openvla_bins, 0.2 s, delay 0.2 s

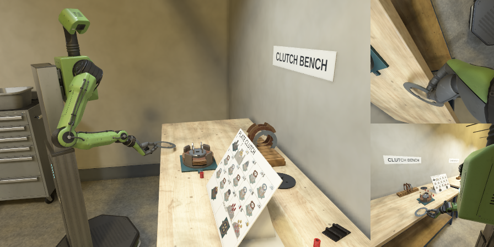R -175 127 1541, 81 -23 54, 5 95 32, 0, tips 15 41 124, 22 54 125, 7 54 125, -10 41 57. Base. Camera 646, -5 -95 -32

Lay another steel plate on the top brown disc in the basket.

129 115 124 128 127 128 0 128 128 128 128 128 128 128 128 128 127 129 127 128 128 128
